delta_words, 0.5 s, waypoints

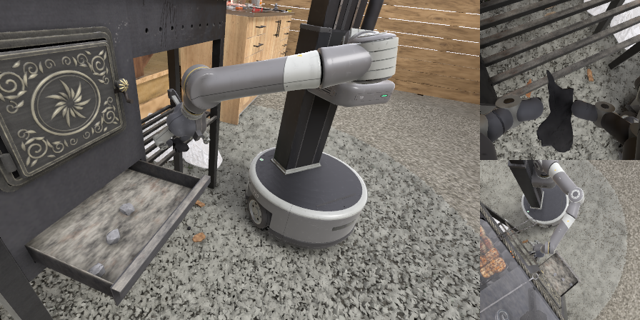R -168 406 709, -35 82 45, 74 -5 67, 32, tips 0 -32 158, 30 101 174, 0 24 161, -30 101 174. Camera 470, 5 54 84, 100 -10 0

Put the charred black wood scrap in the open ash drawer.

R right 6 up 18 near 115 tipaway 2 ccw 19 tipright 3 close 15t500513495i500496501m500479489r500496501
